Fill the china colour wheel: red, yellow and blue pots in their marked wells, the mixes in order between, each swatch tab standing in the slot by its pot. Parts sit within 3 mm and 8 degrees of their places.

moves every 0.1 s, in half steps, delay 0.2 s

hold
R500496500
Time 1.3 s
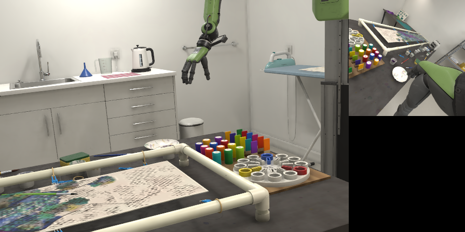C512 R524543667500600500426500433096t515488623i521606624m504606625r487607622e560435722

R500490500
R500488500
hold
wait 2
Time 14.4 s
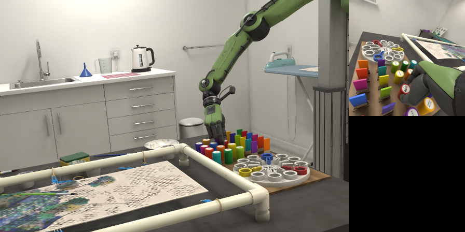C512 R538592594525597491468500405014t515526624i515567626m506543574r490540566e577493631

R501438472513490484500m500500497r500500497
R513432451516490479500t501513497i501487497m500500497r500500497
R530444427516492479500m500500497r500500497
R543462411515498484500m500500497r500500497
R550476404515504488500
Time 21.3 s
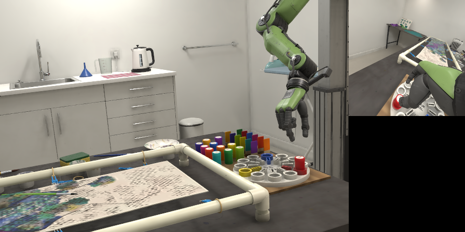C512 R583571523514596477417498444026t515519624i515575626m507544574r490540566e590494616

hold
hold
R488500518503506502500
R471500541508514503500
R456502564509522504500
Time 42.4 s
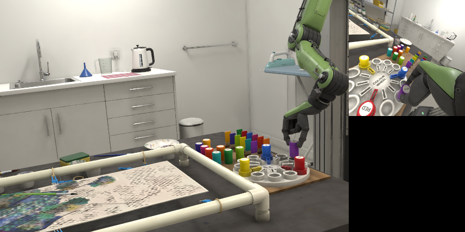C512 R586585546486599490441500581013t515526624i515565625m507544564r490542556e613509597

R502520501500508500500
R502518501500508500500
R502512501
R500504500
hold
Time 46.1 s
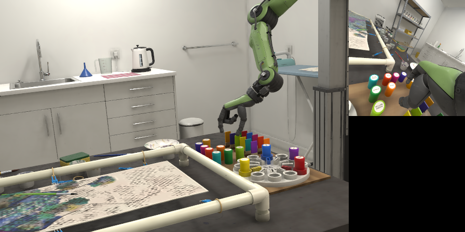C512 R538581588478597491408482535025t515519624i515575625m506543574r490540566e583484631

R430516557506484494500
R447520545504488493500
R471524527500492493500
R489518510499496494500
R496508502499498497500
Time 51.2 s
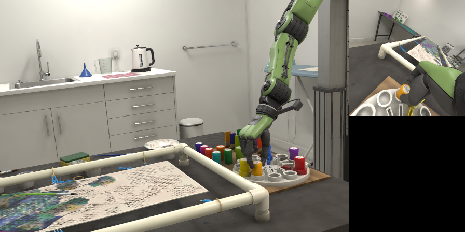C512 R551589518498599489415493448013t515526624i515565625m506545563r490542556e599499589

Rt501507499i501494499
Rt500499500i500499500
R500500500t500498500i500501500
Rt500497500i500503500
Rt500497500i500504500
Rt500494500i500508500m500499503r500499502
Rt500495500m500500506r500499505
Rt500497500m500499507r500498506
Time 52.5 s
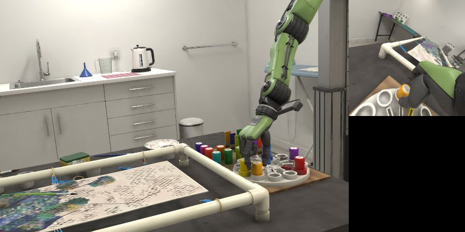C512 R551589518498599490415493448026t515518625i515575625m506544573r490540565e599499590

R502496501
R501492503497498501500
R500484500494494501500
R496478514495486504500
R489470536496478507500
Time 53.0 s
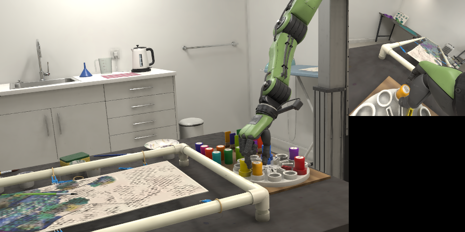C512 R551588519498599488416492446026t515518625i515575625m506544574r490540566e598499593

R482472562496474507500
R479480581500472504500
R476488592503470502500
R474494595504470500500
R472498596506470499500
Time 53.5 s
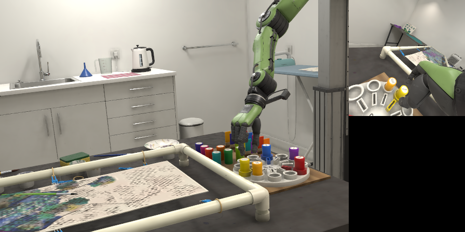C512 R547582535496599486431487429026t515518625i515575625m506544574r490540566e585490612

R470502595508472498500
R469508592509474501500
R471516589508478503500
R480522572505484503500
R490524548
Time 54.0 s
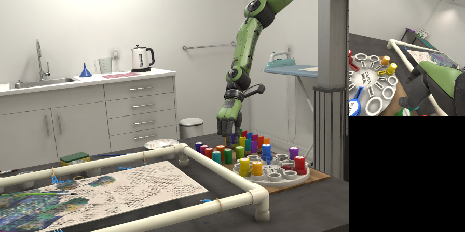C512 R539583559499600492451492413026t515518625i515575625m506544574r490540566e580482621

R496520524501496503500
hold
hold
hold
hold
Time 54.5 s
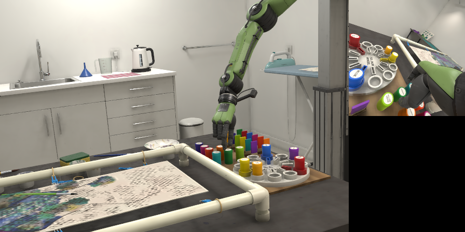C512 R537587566498600493455493411026t515518625i515575625m506544574r490540566e582485622

R500512500499502502500t500505500i500496500
R502526501496502502500t500506500i500495500
R502528501496502502500i500495500
R500520500498500503500t500505500i500495500
R500512500t500504500i500495500
Rt500505500i500495500
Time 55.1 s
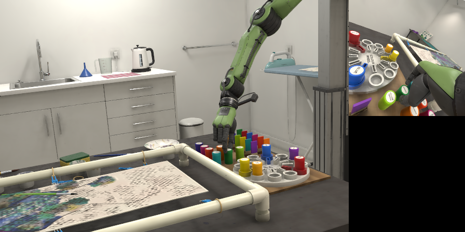C512 R537591566496600491454490412018t515524625i516570626m506544574r490540566e586491618

Rt500501500i500499500
R500498500t500505498i500494498r500500499
R500488500501498498500t500510497i501489497m500500497r500500497
R498474499499494497500t501513496i502487496
R498456496500488496500t501513497m500500497r500500497
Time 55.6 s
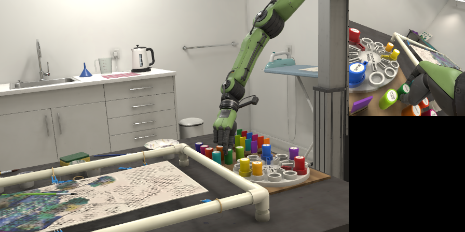C512 R537592566495599491454490412014t515526624i515566625m507544574r490540565e586490619

R504446491502486497500m500500497r500500497
R519450467502488497500m500500497r500500497
R536464445499492497500t501513497m500500497r500500497
R546486432496498500500
R545504438496504502500i501489497m500500497r500501498
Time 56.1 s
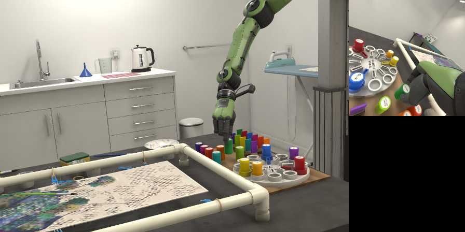C512 R540581561499600492463492408013t515527624i516565625m507544568r490540560e578479622

R530516460498508503500
R514520483501510506500m500500497r500501498
R504516498
hold
Rm500501499r499501499
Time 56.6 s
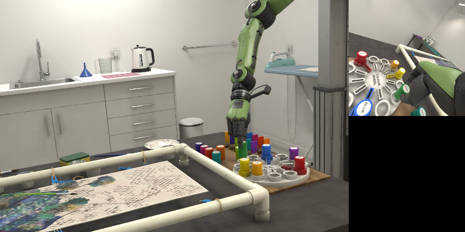C512 R547583550496599491458490410013t515527624i516566625m507544564r490541557e581485620

hold
R500500500500502500500
R500504500501510498500
R502510501502518497500
R500514500501518498500
R501518498501514498500
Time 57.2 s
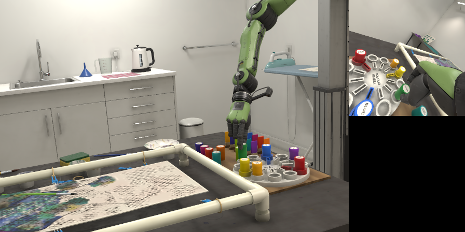C512 R547584551496600491454490412013t515527624i516566625m507545563r489542556e582486620

R501520498500510500500
R500520500500508500500
hold
hold
R502500501
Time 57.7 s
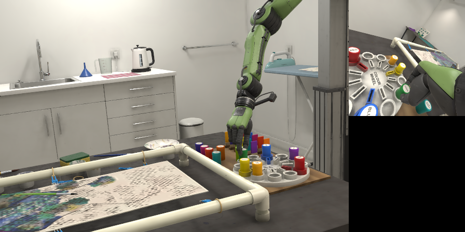C512 R547589550497600492445492417013t515527624i516566625m507545563r489542556e586490618

hold
Rt502510498i501491498r500501500
Rt500503499i500497499
R500500500t500499500i500501500r500499500
Rt500498500i500502500r500499500
Rt500497500i500503500
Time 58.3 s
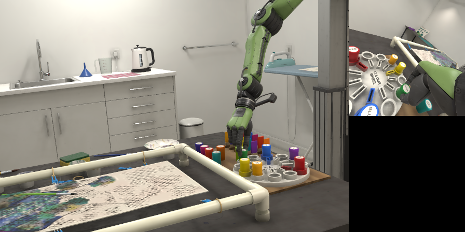C512 R547589551497600492445492417014t515526624i515567625m507545563r489543556e586490618

Rt500496500i500504500
Rt500494500i500506500m500499505r500499504
Rm500500506r501498506
Ri500503500m500500506r501498506
Rm500500506r500500506
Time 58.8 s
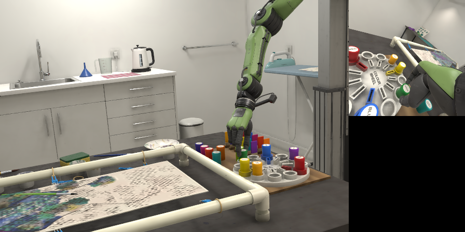C512 R547589550496600492445492417024t515520624i515574625m507544567r490541559e586490618

hold
Rm500499503
R500498500m500499502r500500501
hold
R499494502
R495480504500496500500
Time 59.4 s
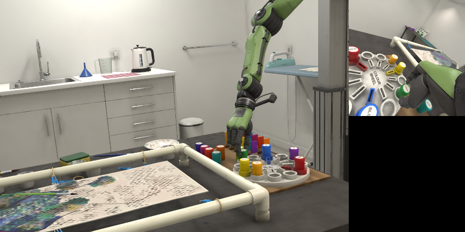C512 R547589550496600492445492417025t515519624i515575625m507543574r490540566e586490618

R484466506500494500500
R458466521502498501500
R436478537506506506500
R422496543508514510500
R423510538507518512500
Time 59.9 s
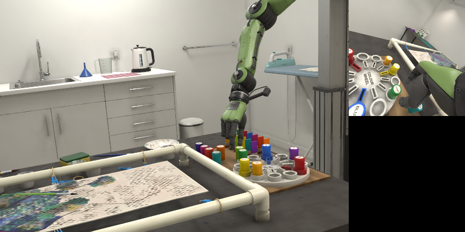C512 R539583555495600494445492417025t515519624i515575625m507543574r490540566e580483620

R448520526503518509500
R474524514503514507500
R492518505
hold
hold
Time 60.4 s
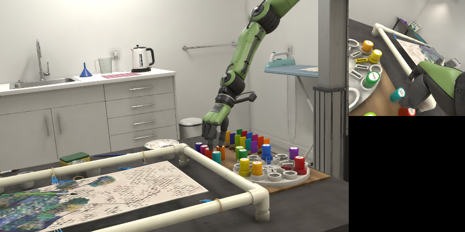C512 R527587561488599499436491424025t515519624i515575625m507543574r490540566e584488615

hold
R501512498500502500500t500504500i500497500
R502526497499502502500t500505500i500496500
R502528497i500496500
R501520498499500502500t500504500i500496500
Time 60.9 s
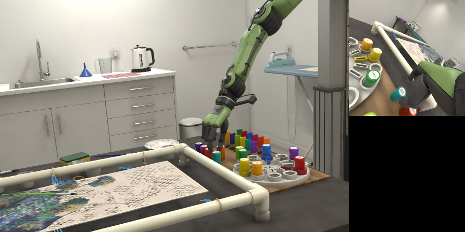C512 R527590561487599498435490424021t515522624i515572625m507543574r490540566e586491613

R500512500t500503500i500496500
Rt500503500i500496500
Rt500504500i500496500
R500498500t500504500i499500500
R499488502498494499500t500503499i500496499
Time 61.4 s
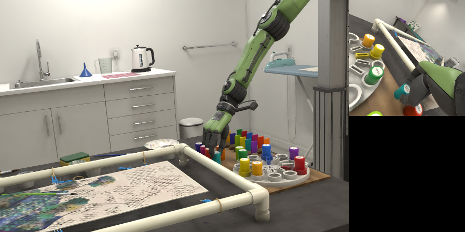C512 R527593561486599498435490425014t515526624i515568625m507543574r490540566e589494608

R499476502498486499500t500507498i501491498m500500497r500500498
R501458503498476499500t501511497i502486496r500500497
R504446500498468499500i502488497m500500497
R516442498501464498500t501513497i502488497m500500497r500500497
R530448493503462495500m500500497r500500497
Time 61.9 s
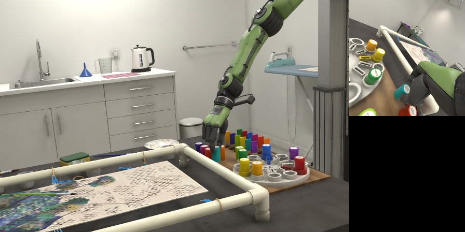C512 R527585561487599495448489415013t515527624i515566625m507543571r490540563e582486616

R549460491504462493500m500500497
R561472490504464493500m500500497r500501497
R573482490503464495500
R581494493500464496500m500500497r500501497
R584514495497468498500
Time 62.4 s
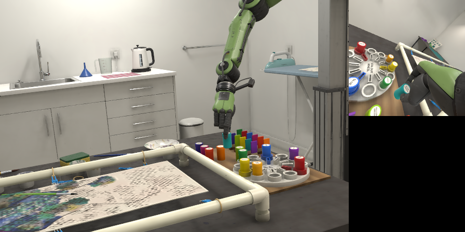C512 R540576559493600495478494403012t515527624i516566625m507543567r490541559e574473622

R580530497494474501500
R556538498494486506500m500501498r500501499
R526536500496496507500
R506524502498500506500
R502508501
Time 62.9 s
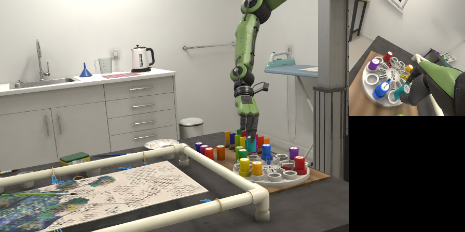C512 R556583557492599490497490401013t515527624i516566625m507544563r490542556e579480626

hold
hold
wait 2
R502504501500504500500
R503510499503510499500
R503516499503512499500
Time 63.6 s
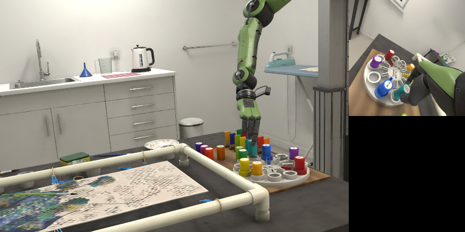C512 R556584558491599490497490401013t515527624i515566625m507544563r490543556e580482626

R501518498500510500500
R500520500500510500500
R500520500500508500500
R500512500
R500504500500502500500
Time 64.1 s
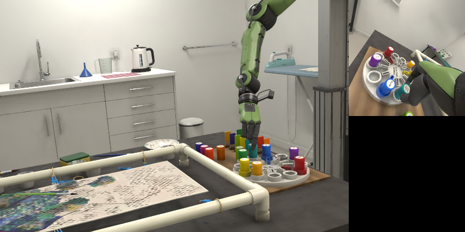C512 R557588558490599492487491401013t515527624i515566625m507544563r490543556e584486625

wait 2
Rt501506499i501494499
Rt501500500i500499500
Rt500498500i500501500
Rt500497500i500503500
Rt500497500i500504500
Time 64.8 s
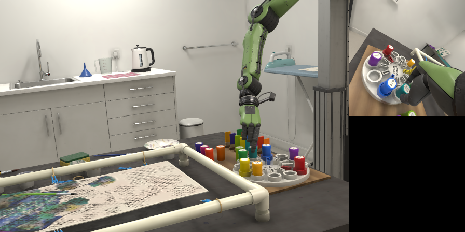C512 R557589558490599492486491401015t515526624i515567625m507544563r490543556e584487625

Rt500494500i500507500m500499503r500499502
Rm500500506r500499505
Rm500500506r500498506
Rm499500506r500499506
Rm499500505r500499505
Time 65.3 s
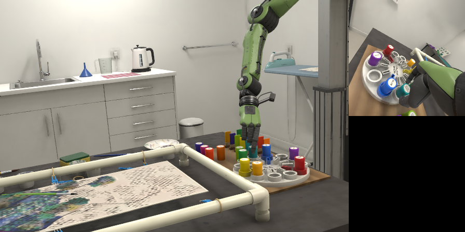C512 R557589558490599492486491401025t515519624i515575625m507544568r490541561e584487625

Rm500500504
R502498501
R502496501m500500501
hold
R499490502499498497500
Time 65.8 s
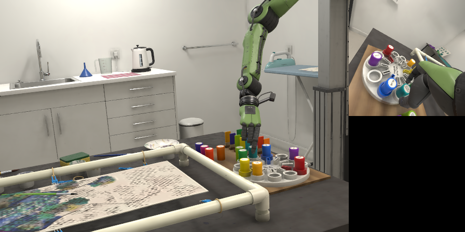C512 R557589558490599492486491401025t515519624i515575625m506544574r490540566e584486625

R495476504499496494500
R479468515500496493500
R455468533503500492500
R434478550504506493500
R424488558505510496500
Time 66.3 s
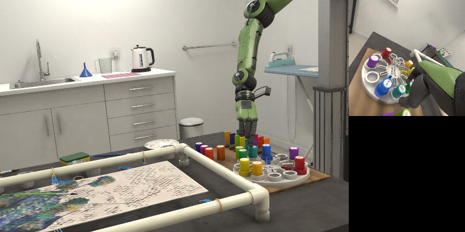C512 R552583561495600493487492401025t515519624i515575625m506544574r490540566e579480626

R426500559503516499500
R429512554502520504500
R446522544501520506500
R470526528500518504500
R487522513501512503500
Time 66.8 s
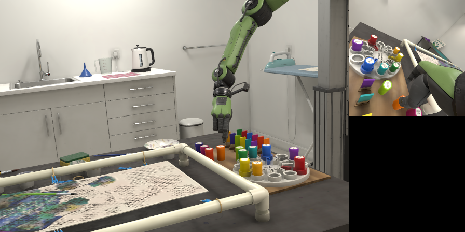C512 R534584576494600495473494404025t515519624i515575625m506544574r490540566e580481625

R498512503501506503500
hold
R501500498500500500500
hold
R500506500499500502500t500505500i500495500
R498520499497502505500
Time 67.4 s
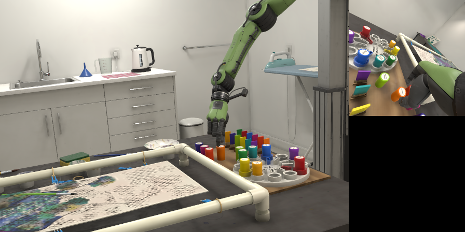C512 R533587577493600496468494406025t515519624i515575625m506544574r490540566e582485624

R500526500496504507500i500495500
R503524499497504505500t500504500i500495500
R503516499498502503500t500504500i500495500
Rt500504500i500495500
Rt500499500i500499500
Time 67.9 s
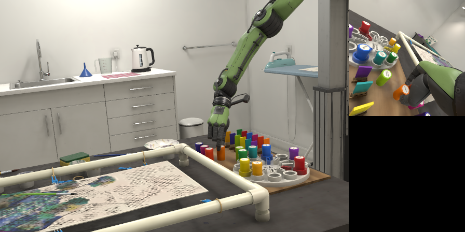C512 R533592577489599493466490406015t515525624i516568626m506544574r490540566e587491619

Rt500504499i500495499
R499494502500498500500t501509498i501490497m500500497r500500497
R497480501500496496500t501513497i501487496
R496460495502492494500m500500497r500500497
R497440486504490491500t501514497m500500497r500500497
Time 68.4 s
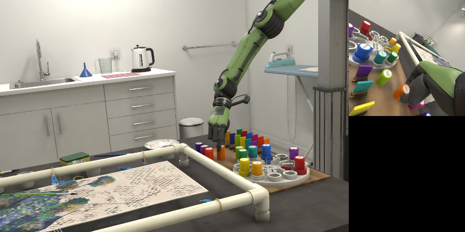C512 R532591577490599493467490406013t515526624i515565625m506544572r490540563e586490620

R508434465506490490500m500500497
R525440435505494492500m500500497r500501497
R542456413502500497500i502488497m500500497r500501497
R550468404499506502500
R555478400497510505500m500500497r500501498
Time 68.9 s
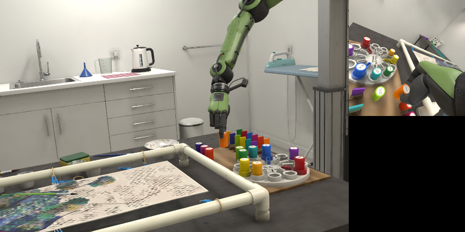C512 R537577565496600497472496404013t515527624i515565625m506544567r490541559e574473623

R557486401493514507500
R557492401491518511500
R557498401491520511500t500512497m500501498r500501499
R556504398492520509500
R554510397494520506500
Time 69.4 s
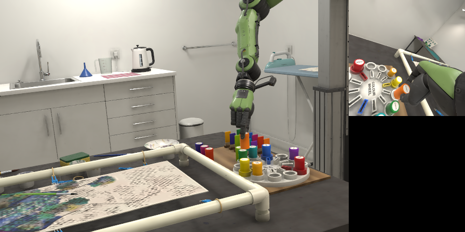C512 R551573539489599492460488409013t515527624i515566625m506544564r490542557e577479618

R548520400496520502500
R540534409501520498500
R530540431505516496500
R515538462507512497500
R500528488506508499500
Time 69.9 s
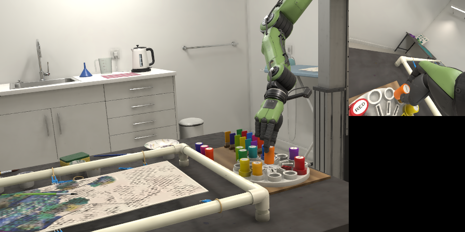C512 R562580515486599493445487418013t515527624i515566625m506545563r490543556e594498601

R497512501
hold
hold
hold
R500502500502510497500
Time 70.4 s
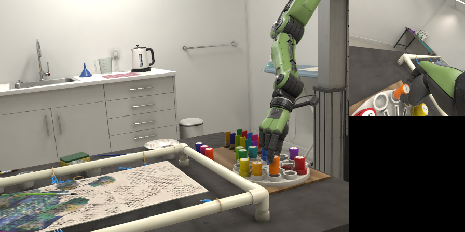C512 R563584514487599496442489419013t515527624i515566625m506545563r490543556e598500597

R499504502503516495500
R499504502502514497500
R499506502501506498500
R500510500500500500500
R502516501500496500500
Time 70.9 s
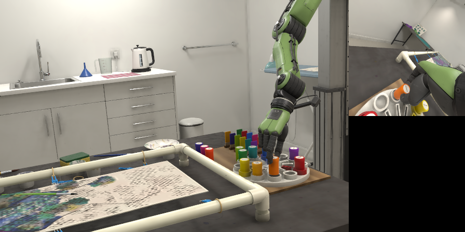C512 R562585514489599499435492424013t515527624i515566625m506545563r490543556e599500595

R501518498500494500500
R500520500500494500500
hold
R502504501
hold
